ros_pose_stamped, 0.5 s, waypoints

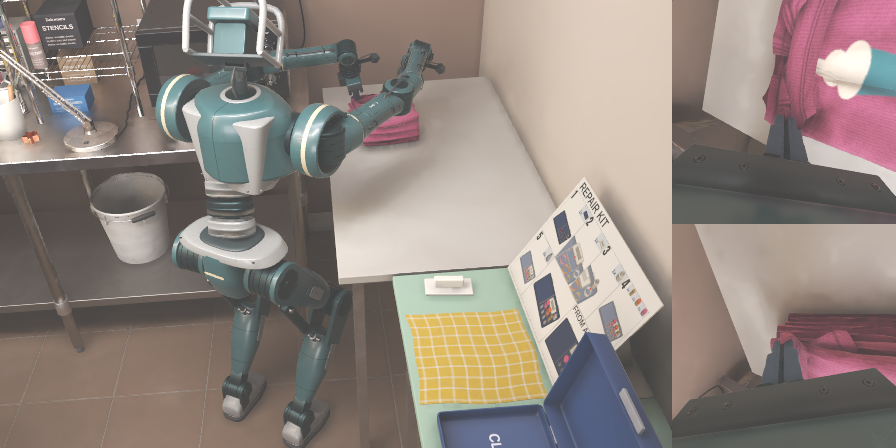R 728 -134 904, 37 38 -85, -66 -54 -53, 3. L 621 -3 904, 41 9 -91, -72 -58 -39, 4. Base. Camera -1215 -1012 1973, 68 41 -61, 49 -87 -5
right_pose: {position: {x: 0.7284, y: -0.1337, z: 0.9036}, orientation: {x: -0.872, y: 0.404, z: -0.092, w: 0.260}}
right_gripper: {position: 0.0030}
left_pose: {position: {x: 0.6206, y: -0.0026, z: 0.9043}, orientation: {x: -0.872, y: 0.439, z: -0.167, w: 0.137}}
left_gripper: {position: 0.0038}
base: {forward: 0.0000, left: 0.0000, turn_left: 0.000}

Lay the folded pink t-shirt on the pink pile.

right_pose: {position: {x: 0.7296, y: -0.1344, z: 0.9019}, orientation: {x: -0.870, y: 0.407, z: -0.096, w: 0.263}}
right_gripper: {position: 0.0080}
left_pose: {position: {x: 0.6208, y: -0.0005, z: 0.9015}, orientation: {x: -0.873, y: 0.439, z: -0.164, w: 0.139}}
left_gripper: {position: 0.0078}
